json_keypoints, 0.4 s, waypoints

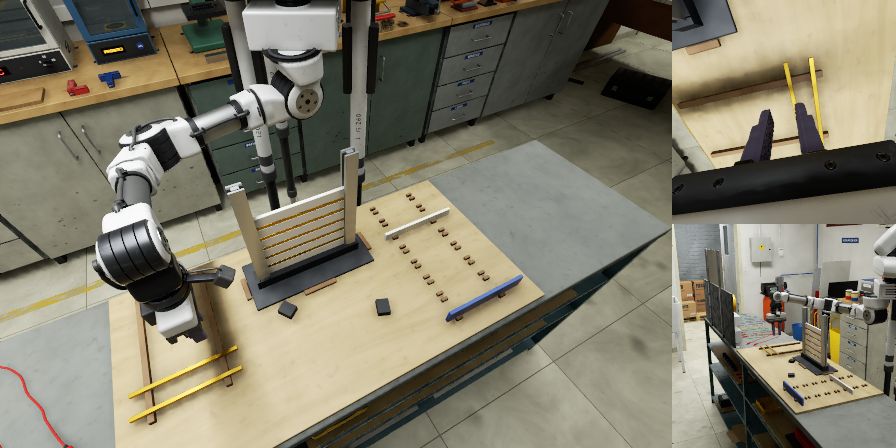R 788 -115 146, -1 1 -100, 87 49 0, 26. Base. Camera 1018 149 695, -66 -5 -75, -6 100 -2
{"arm": {"points": [789.3, -116.2, 265.8, 768.1, -126.7, 145.9, 808.0, -103.9, 145.7]}, "base": [0.0, 0.0, 0.000]}

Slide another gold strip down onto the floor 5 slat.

{"arm": {"points": [821.4, -151.6, 216.7, 801.1, -163.5, 96.8, 841.0, -140.8, 96.6]}}
